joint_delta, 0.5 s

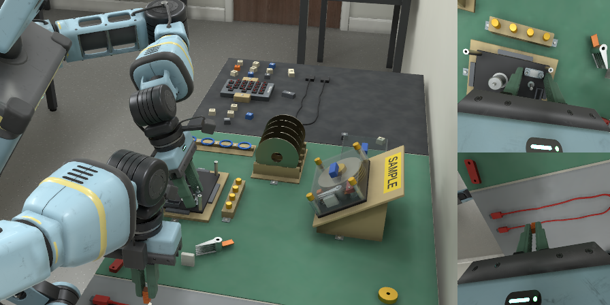R joints 148 66 -114 130 -82 83 -18, 402 -292 71, 0 0 -100, 98 -20 0, 9. L joints 129 21 -100 118 -110 79 87, 462 24 32, 34 -7 -94, -24 -97 -1, 44. Torso joints 320. Base. Camera 525 -1041 765, 1 86 -51, 100 -1 0

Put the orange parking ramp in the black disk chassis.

R482375534498526472617491 L514505515504521510493499
